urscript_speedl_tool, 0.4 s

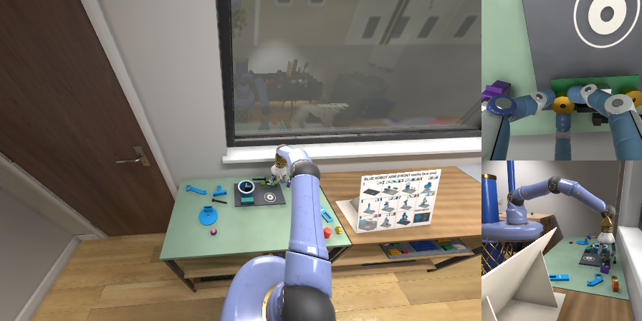R 223 777 669, -1 100 2, -87 -1 49, 20, tips 0 -17 146, 17 6 146, -15 11 146. Base. Camera 1623, 0 66 75, 100 0 0

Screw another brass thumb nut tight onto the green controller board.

speedl(in_tool([0.000, 0.000, 0.001, 0.00, 0.00, 2.04]), a=5)
rq_move(249)
set_thumb([0.000, 0.002, -0.003])
set_index([-0.004, 0.013, 0.000])
set_middle([-0.002, -0.010, -0.002])
set_base([0.000, 0.000, 0.000])
